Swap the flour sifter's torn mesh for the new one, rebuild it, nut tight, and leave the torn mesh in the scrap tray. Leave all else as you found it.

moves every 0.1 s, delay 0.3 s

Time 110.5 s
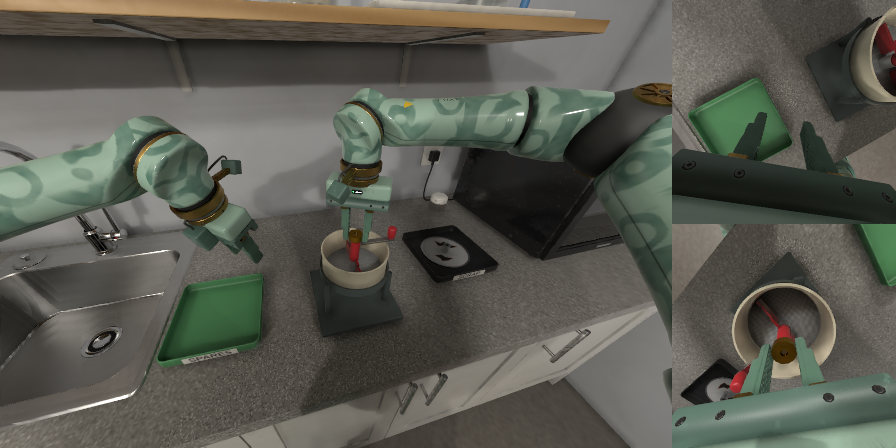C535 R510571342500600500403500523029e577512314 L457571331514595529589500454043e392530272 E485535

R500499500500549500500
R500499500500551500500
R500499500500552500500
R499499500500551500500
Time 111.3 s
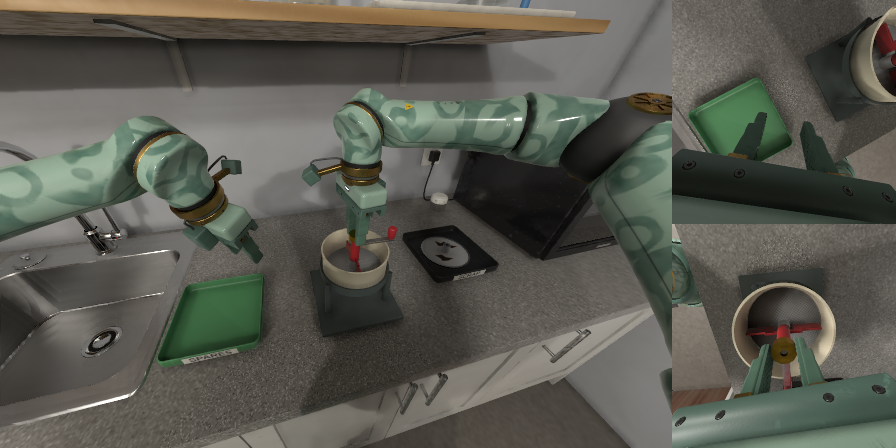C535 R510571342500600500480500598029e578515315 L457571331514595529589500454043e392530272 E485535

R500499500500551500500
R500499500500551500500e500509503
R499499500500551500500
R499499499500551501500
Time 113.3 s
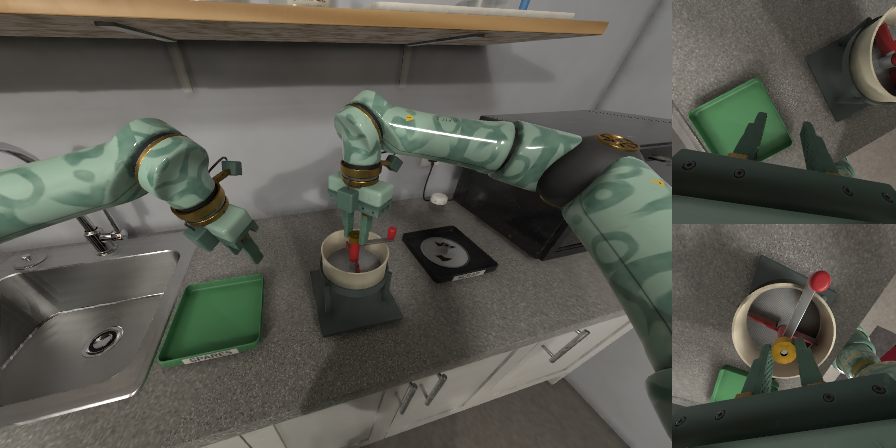C535 R510571342500600500577500436027e578525318 L457572331514595529589500454043e392530272 E485535

R499499500500506500500
R499499500500507500500
R499499500500507500500
R499499500500507500500
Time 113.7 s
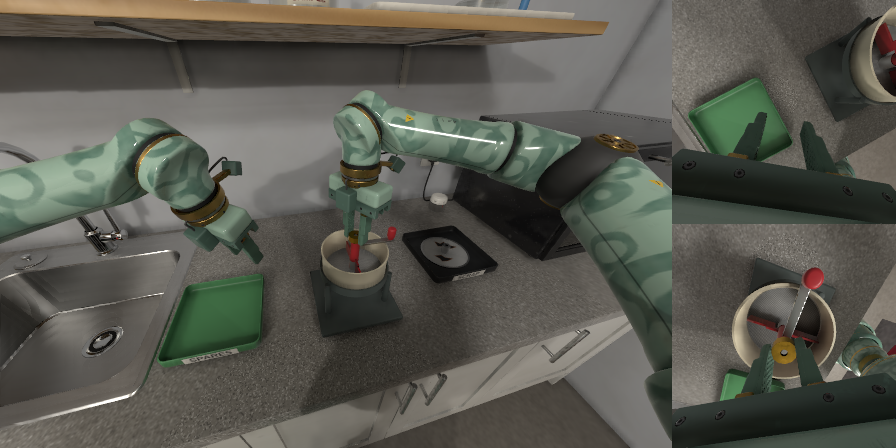C535 R510571342500600500570500429027e578525318 L457572331514595529589500454043e392530272 E485535

R499499500500506500500
R499499500500506500500
R499499500500507500500
R499499500500507500500
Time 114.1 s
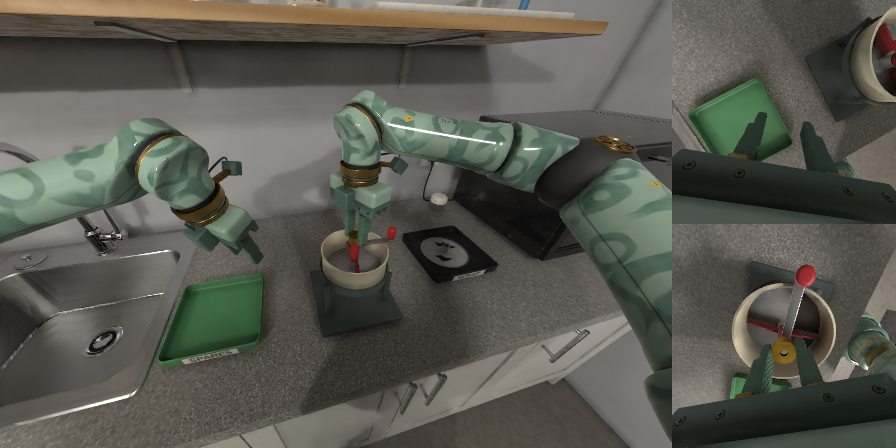C535 R510571342500600500563500422027e578526318 L457572331514595529589500454043e392530272 E485535

R499499500500507500500
R499499500500507500500
R500500500500500500500
hold
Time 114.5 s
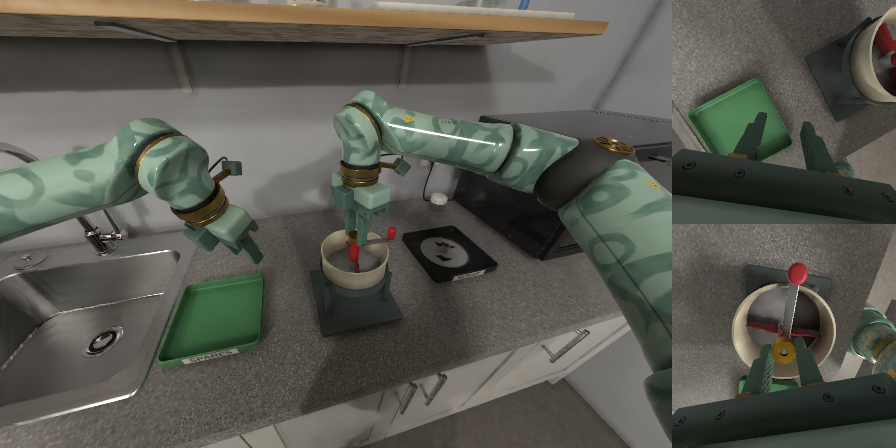C535 R510571342500600500556500417027e578526318 L457572331514595529589500454043e392530272 E485535

hold
hold
hold
R500500500500500500500
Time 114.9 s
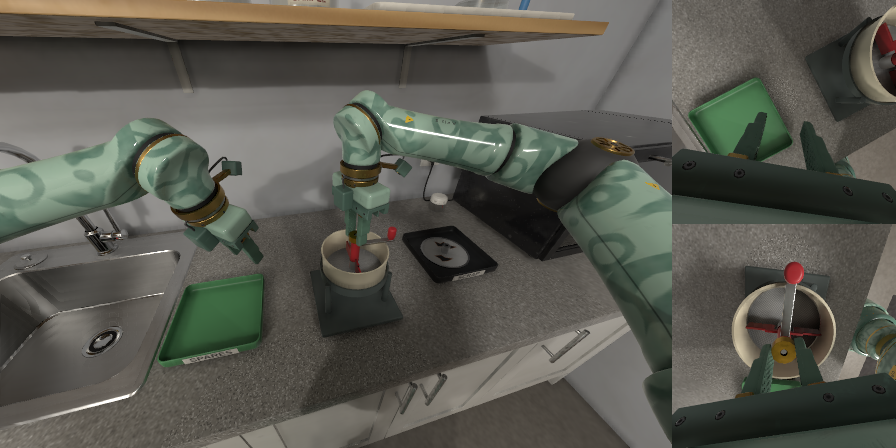C535 R510571342500600500554500416027e578526318 L457572331514595529589500454043e392530272 E485535

R500500500500504500500
R500500500500509500500
R500500500500513500500
R500500500500515500500
R500500500500511500500
hold
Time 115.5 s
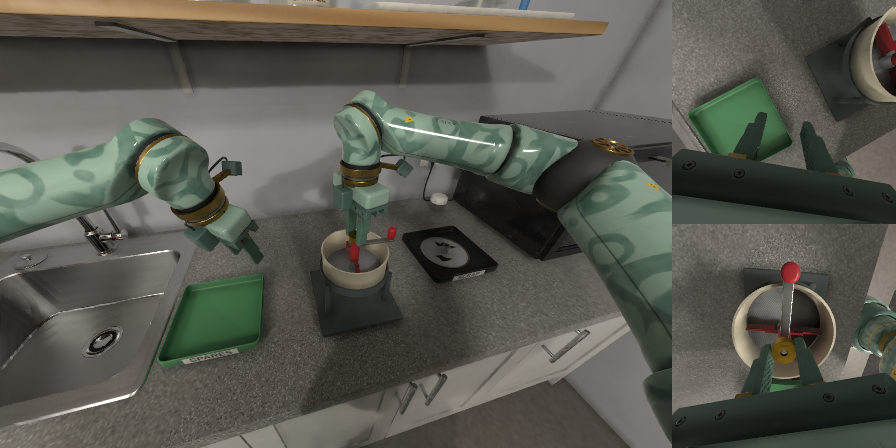C535 R510571342500600500549500413028e578526318 L457572331514595529589500454043e392530272 E485535

hold
R500499500500501500514
hold
hold
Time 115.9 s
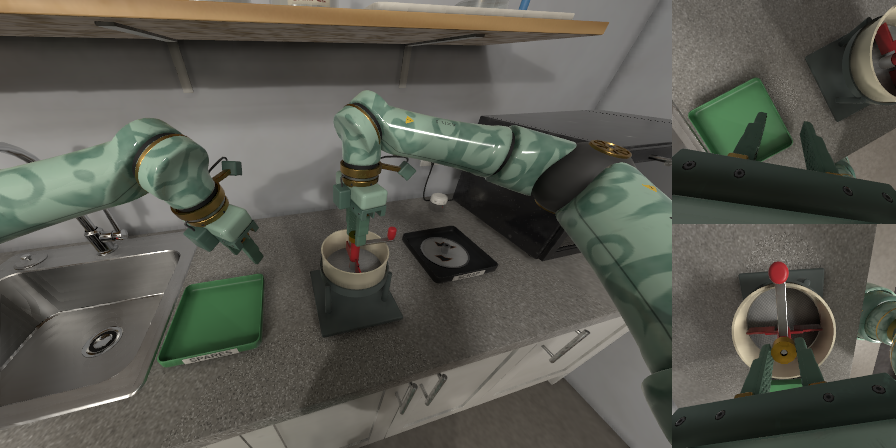C535 R510571342500600500539500408028e578527318 L457572331514595529589500454043e392530272 E485535

hold
R500498499
R500489499
R500477498
R504469496501500500500
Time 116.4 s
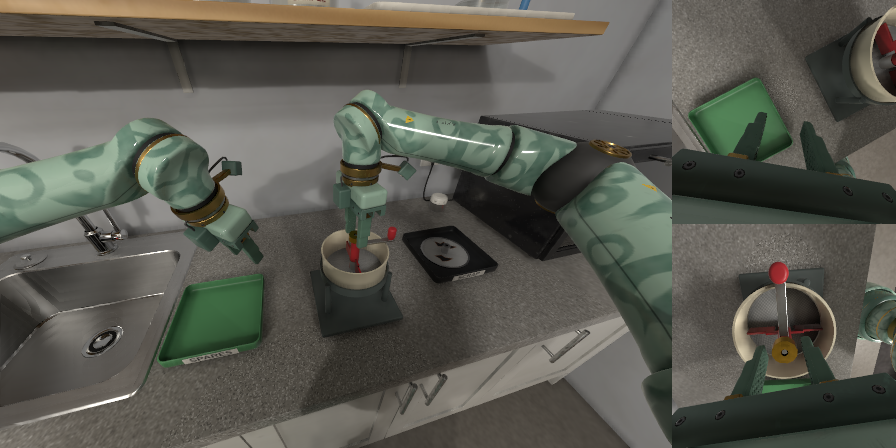C535 R510571342500600499539499408042e578527318 L457572331514595529589500454043e392530272 E485535

R509466493502498500509
R517472487506493500500
R524481482510488501508
R529487479512486501500
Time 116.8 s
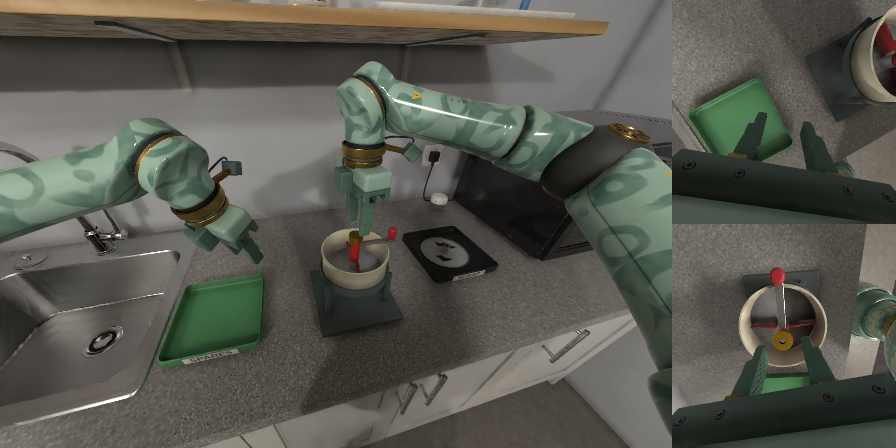C535 R512560341500600501540501408051e579520317 L457572331515595529589500454043e392530272 E485535

R532489477512486501507
R532491476511486501500
R530491477511486501504
R524493481509488501500
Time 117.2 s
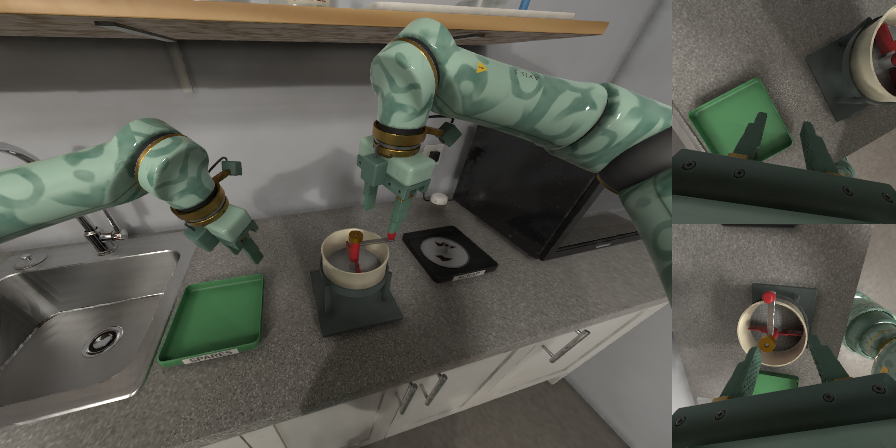C535 R522553334497599515554514417067e589517312 L457572331515595529589500454043e392530272 E485535

R517495486506492500500
R509498493502496500500
hold
hold
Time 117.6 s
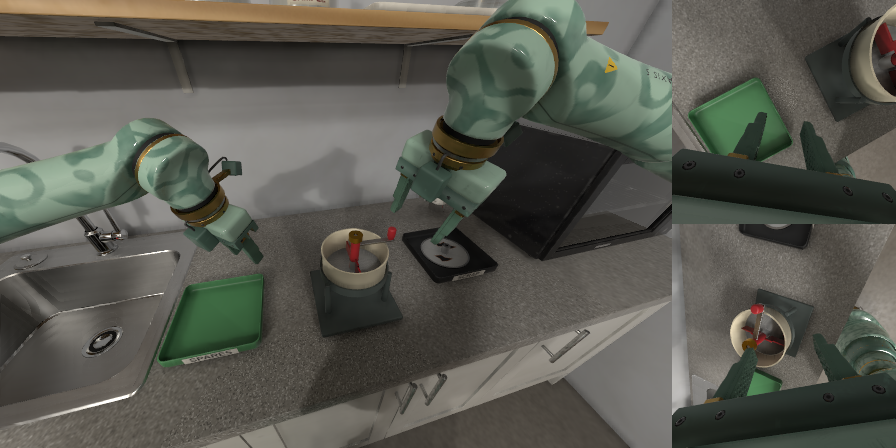C535 R533550325491595529567527431070e605519303 L457572331515595529589500454043e392530272 E485535

hold
hold
hold
hold
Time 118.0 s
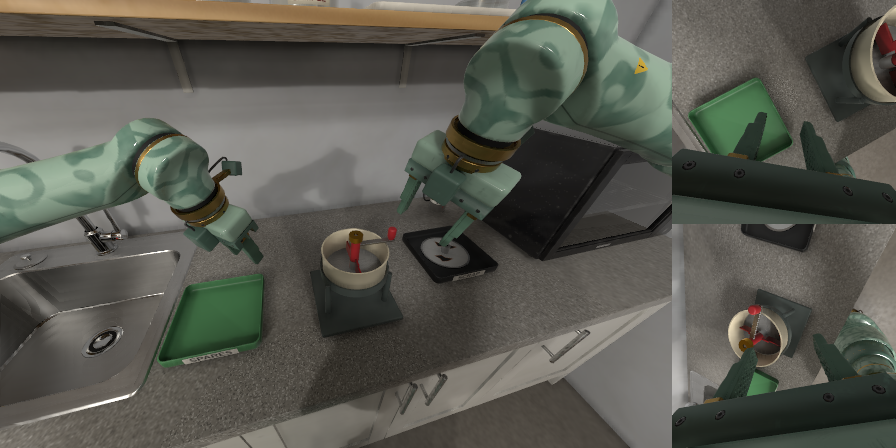C535 R534550324491595529569527433070e608519301 L457572331514595529589500454043e392530272 E485535

hold
hold
hold
hold
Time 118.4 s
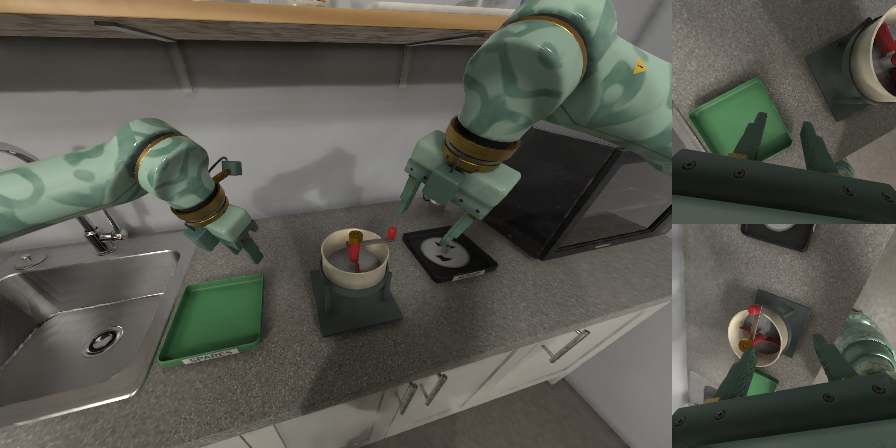C535 R534550324491595529569527433070e608519301 L457572331514595529589500454043e392530272 E485535

hold
hold
hold
hold
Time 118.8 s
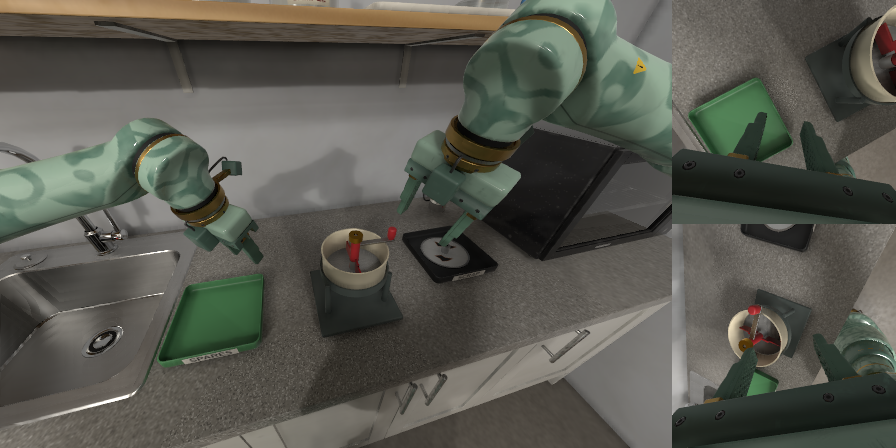C535 R534550324491595529569527433070e608519301 L457572331514595529589500454043e392530272 E485535

done
